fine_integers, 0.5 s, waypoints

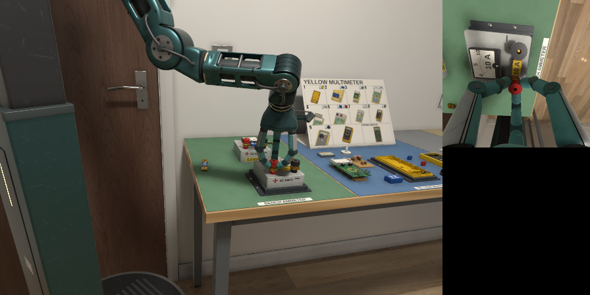R 317 -359 84, -1 0 -100, -90 -44 1, 19, tips 0 -19 152, 14 8 152, -15 9 153. Base. Camera -276 -637 352, 74 58 -34, 62 -78 3
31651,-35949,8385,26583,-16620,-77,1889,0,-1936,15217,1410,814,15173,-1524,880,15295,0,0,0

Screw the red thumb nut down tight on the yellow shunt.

31780,-35814,8429,14748,-27701,59,1831,0,-2030,15209,1469,819,15214,-1605,869,15288,3,0,5
